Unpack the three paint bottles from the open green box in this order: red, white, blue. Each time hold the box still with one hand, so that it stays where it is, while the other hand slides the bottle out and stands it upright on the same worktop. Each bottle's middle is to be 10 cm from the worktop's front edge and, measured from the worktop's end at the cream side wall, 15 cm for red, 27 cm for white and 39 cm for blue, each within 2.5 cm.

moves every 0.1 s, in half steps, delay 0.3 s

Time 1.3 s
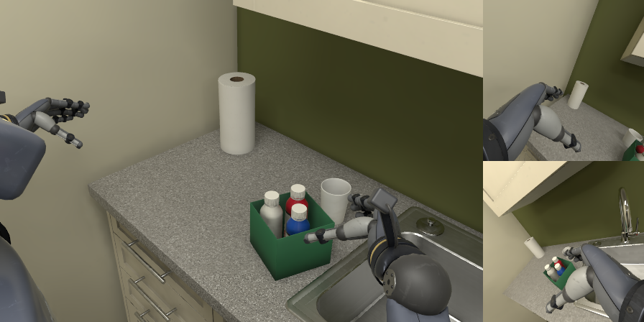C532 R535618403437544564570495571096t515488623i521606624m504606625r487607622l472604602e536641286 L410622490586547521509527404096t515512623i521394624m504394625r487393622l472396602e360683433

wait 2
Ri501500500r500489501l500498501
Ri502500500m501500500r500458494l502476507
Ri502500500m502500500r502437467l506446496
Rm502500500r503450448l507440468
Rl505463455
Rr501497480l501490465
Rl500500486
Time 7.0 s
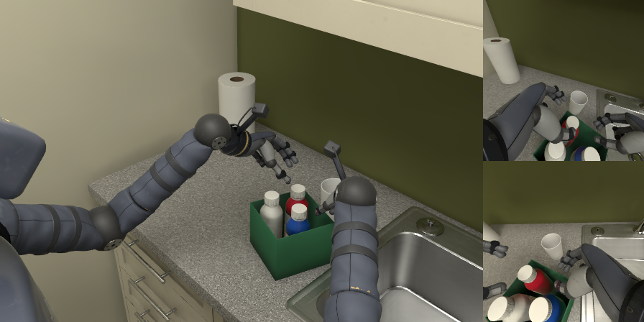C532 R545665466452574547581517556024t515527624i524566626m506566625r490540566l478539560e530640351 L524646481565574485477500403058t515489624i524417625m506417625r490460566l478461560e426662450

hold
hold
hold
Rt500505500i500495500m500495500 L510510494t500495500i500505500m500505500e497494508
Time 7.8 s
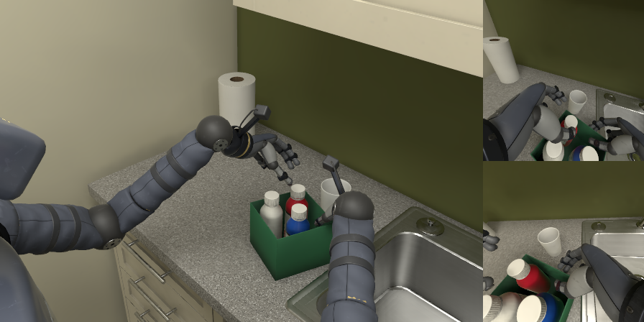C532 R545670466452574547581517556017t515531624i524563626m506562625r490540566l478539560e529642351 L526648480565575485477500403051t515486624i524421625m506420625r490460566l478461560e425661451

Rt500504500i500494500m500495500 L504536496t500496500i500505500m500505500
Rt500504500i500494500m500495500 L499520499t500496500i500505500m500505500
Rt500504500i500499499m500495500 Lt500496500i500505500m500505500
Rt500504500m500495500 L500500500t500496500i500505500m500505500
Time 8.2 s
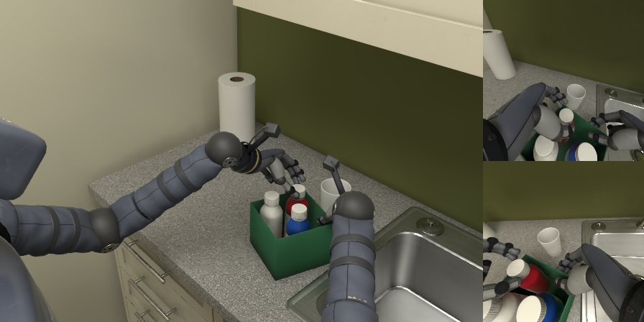C532 R545670466452574547581517556006t515536624i524556626m506557625r490540566l478539560e529642351 L529658478564576485477500403040t515482624i524426625m506426625r490460566l478461560e424664449

Rt500501500i499497499m500499499 Lt500495500i500505500m500505500
Rt500504498i499493499m500497498r500500499l501500499 Lt500495500i500505500m500505500
Rt501507497i499492498m500496497r500500497l501500497 Lt499500500i500505500m500502500
Lt500495499i500502499m500502499l501500499
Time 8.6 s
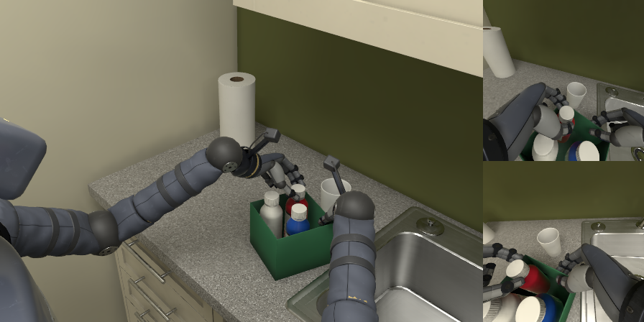C532 R545670466452574547581517556001t515538625i524555626m506554626r490540566l478539560e529642351 L529658478564576485477500403030t515477625i524433625m506432626r490460566l478461560e424664449

Ri499494498r500500497l500500497 Lt501486496i499505498m500506497r500500498l501500497
Rr500500497l500500498 Lt502477494i498508497m500509496r500500497
Rr500500497l500500498 Lt502477493i498510497m500510496r500500497l501500497
Rr500500497l501501498 Lt502478494r500500497l501500497
Lm499511496r500500497
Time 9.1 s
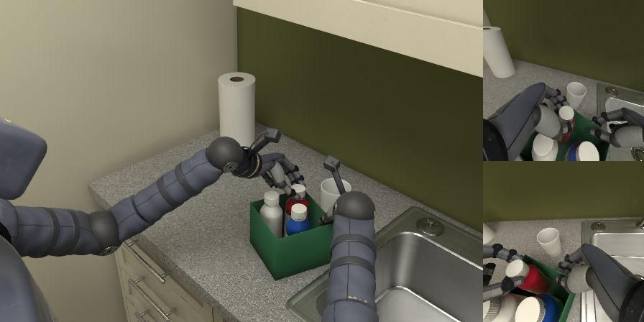C532 R545670466452574547581517556000t515538624i525553626m507553625r490540562l479539556e529642351 L529658478564576485477500403026t515475624i524435625m506434625r490460564l479461558e424664449

Rr500501498l500501498 Lr500500497l500500498
Lr500500497l500500498
L497498500
Rr500501499l500501499 Lr500499498l500499498
L497498500
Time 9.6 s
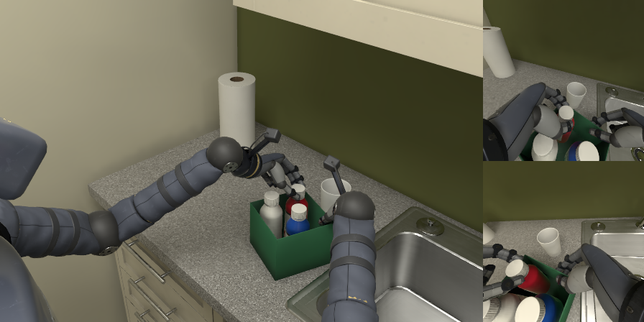C532 R545670466452574547581517555000t515538624i525553626m507553625r490540558l479541553e529642351 L529658478564576485477500403026t515475624i523435625m506434625r490460559l479461554e424664449

hold
Rr499501499 Lr499499499l500499499
hold
L499488499
R496502498 L499472499r500499499l500499499
L499446499
L497416500
R497502500 L497398500e522438531
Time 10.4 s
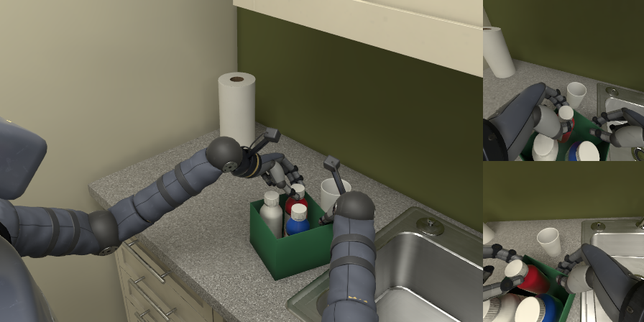C532 R545670466452574547581517556000t515538624i525553626m507553625r490542557l478542552e529642351 L529657478564576485477499403026t515475624i523435625m505434625r490459557l478459552e425663449

L499392499e518426538
L496394501e519426531
L491394505500498500500
L475410520500494500500
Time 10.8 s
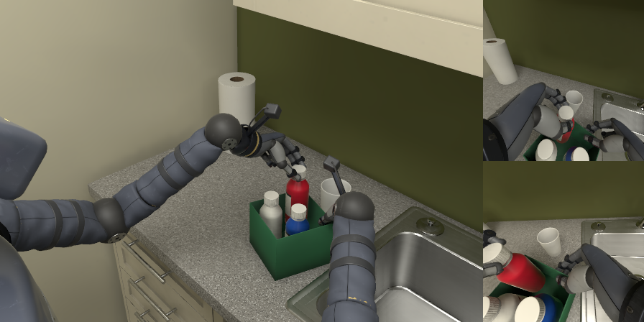C532 R545670466452574548581517556000t516538624i525553626m507553625r490542557l478542552e529642351 L529640478564575485477500403026t515475624i523435625m505434625r490458556l478458551e429652455

L451438541500486500500
L428468561500480500500
L419488572500478500500
L417500572500476500500
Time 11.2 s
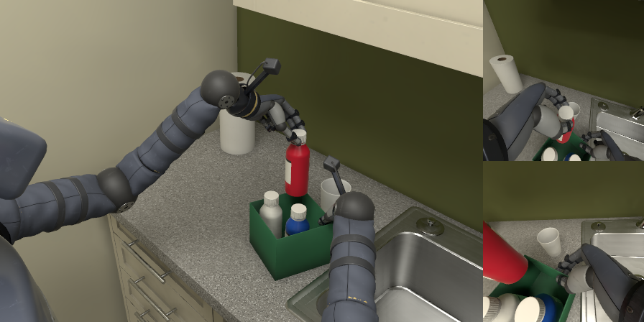C532 R545670466452574548581517556000t516538624i525553626m507553625r490542557l478542552e529642351 L526620481564576487481500402026t515475624i523435625m505434625r490458556l478458551e432641459

L417502569500476500500e448506525
Rt500507498m500498500 L417502566499476501500e445504525
L413502562500476503500
L408504556501476501500
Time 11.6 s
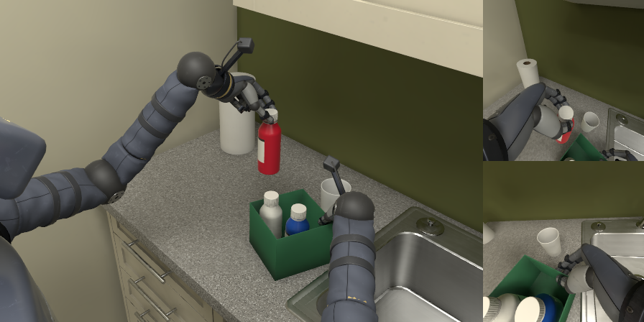C532 R545670466452574547581517556000t516538624i525553626m507553625r490542557l478542552e529642351 L509618497565576498498500400026t515475624i523435625m505434625r490458556l478458551e422642464

L404504548500476500500
L400504541500476500500
L398504532500476503500t501479494r500499500
L397504525500476503500e434508510
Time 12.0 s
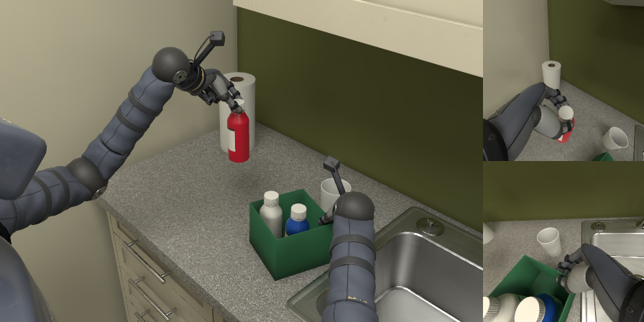C532 R545670466452574547581517556000t516538624i525553626m507553625r490542557l478542552e529642351 L490619510564576510515500401026t515475624i523435625m505434625r490458556l478458551e410644468

L394502519499476501500
L394506517500478500500
L396510515500478500500
L399520515499480501500
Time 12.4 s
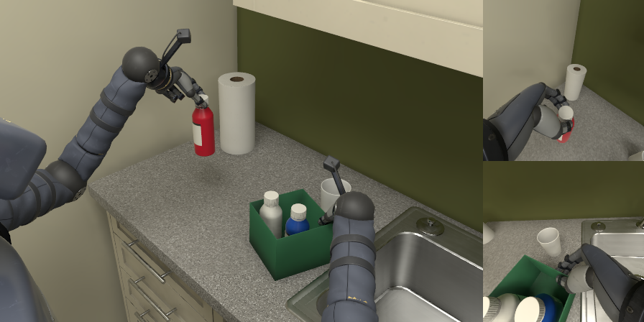C532 R545670466452574547581517556000t516538624i525553626m507553626r490542557l478542552e529642351 L468620518561577521533500405026t514475624i523435625m505434625r490457556l478458551e396646471

L407532516499482501500
L420550515500486503500
L435564515501490501500e428534470
L453576513500494500500e436538464
